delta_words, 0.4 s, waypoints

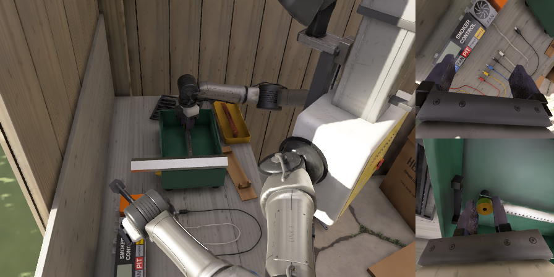R -27 879 1074, 1 100 1, 54 1 -84, 27. L -104 716 480, -14 89 44, 80 -16 58, 94. Base. Camera 965, 4 66 75, 100 -6 0

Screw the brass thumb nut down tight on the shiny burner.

R up 2 ccw 3 open 14 L right 0 B500500500
